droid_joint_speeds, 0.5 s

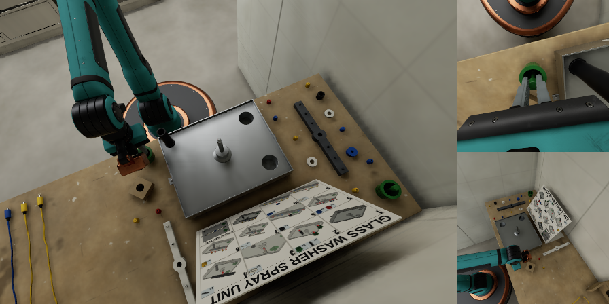R joints 2 -26 129 0 77 -8, 390 -12 71, 0 0 -100, -11 99 0, 14. Camera 725 220 712, -36 6 -93, 29 95 -6

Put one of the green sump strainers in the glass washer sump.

[0.00, -0.01, -0.03, 0.00, 0.04, 0.00, 1.00]
